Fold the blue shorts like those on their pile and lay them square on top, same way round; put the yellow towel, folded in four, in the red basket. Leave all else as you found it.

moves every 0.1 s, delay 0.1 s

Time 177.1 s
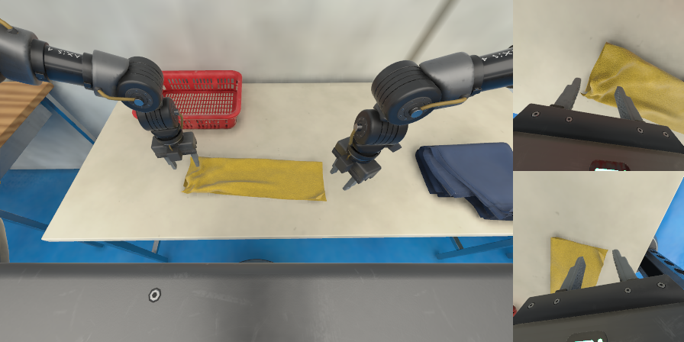C558 R562626324500600500542500409051e615527318 L442633341500600500599500510063e394530323 E500558

L501505502500513500500
L501504502500510500500
L501502501500506499500
hold
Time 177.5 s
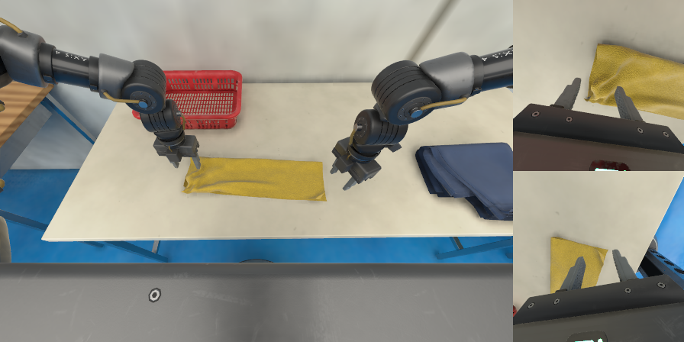C558 R562626324500600500542500409051e615527318 L442636342500600500600500493063e395531323 E500558

hold
hold
L502504499
L503509498500500499500
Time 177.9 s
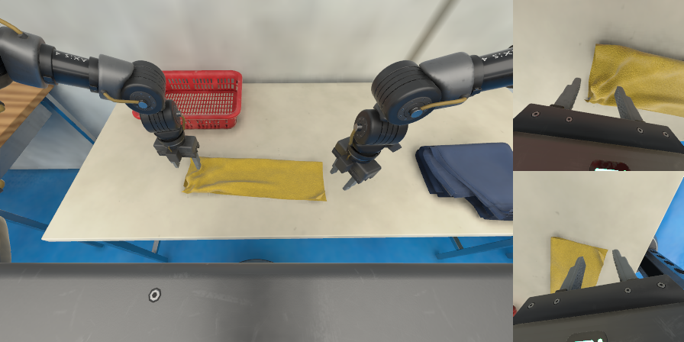C558 R562626324500600500542500409051e615527318 L442636342500600500600500493063e395532323 E500558

L504515498500500497500
L504518499500500496500e491522499
L503519499500500497500e494523500
L502519499500500498500
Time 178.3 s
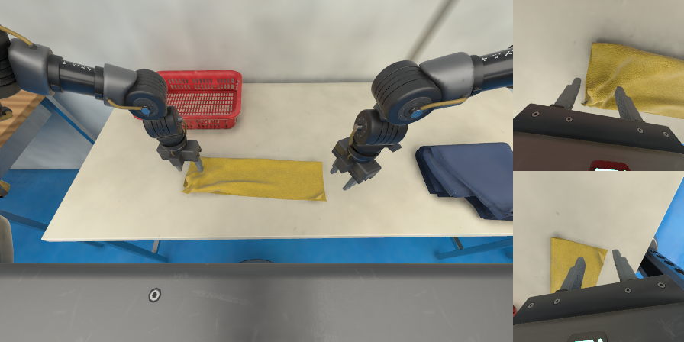C558 R562626324500600500542500409051e615527318 L444642341504600500600496492063e393539324 E500558

L501516500
L500513499
L500506500
hold
